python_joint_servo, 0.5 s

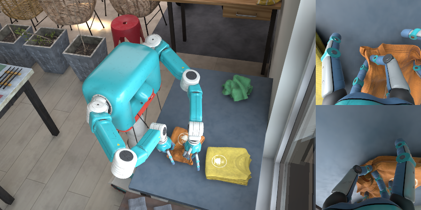R joints 81 54 -96 132 67 -64 48, 324 -156 20, 8 11 -99, 62 77 13, 1, tips 0 4 120, 78 0 121, 0 18 120, -78 0 121. L joints 84 -4 -74 47 -94 75 -65, 456 -136 20, -6 -18 -98, -63 -75 18, 0, tips 0 14 121, 79 0 120, 0 1 123, -89 0 114. Torso joints 411. Base. Camera 839 -873 1369, -40 54 -74, 87 48 -12
right.servo_j([1.412, 0.947, -1.672, 2.303, 1.175, -1.116, 0.832])
right.gripper.move(0.001)
right.move_thumb(0.000, 0.004, 0.120)
right.move_index(0.078, 0.000, 0.121)
right.move_middle(0.000, 0.018, 0.120)
right.move_ring(-0.078, 0.000, 0.121)
left.servo_j([1.461, -0.071, -1.285, 0.814, -1.649, 1.306, -1.140])
left.gripper.move(0.000)
left.move_thumb(0.000, 0.014, 0.121)
left.move_index(0.079, 0.000, 0.120)
left.move_middle(0.000, 0.001, 0.123)
left.move_ring(-0.089, 0.000, 0.114)
torso.move(0.411)
base.move(0.000, 0.000, 0.000)

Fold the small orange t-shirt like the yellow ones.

right.servo_j([1.486, 0.934, -1.627, 2.305, 1.316, -1.176, 0.826])
right.gripper.move(0.000)
right.move_thumb(0.000, 0.027, 0.098)
right.move_index(0.075, 0.000, 0.122)
right.move_middle(0.000, -0.018, 0.092)
right.move_ring(-0.076, 0.000, 0.122)
left.servo_j([1.501, -0.003, -1.284, 0.952, -1.651, 1.349, -1.049])
left.move_thumb(0.000, -0.015, 0.100)
left.move_index(0.075, 0.000, 0.122)
left.move_middle(0.000, 0.038, 0.079)
left.move_ring(-0.079, 0.000, 0.120)
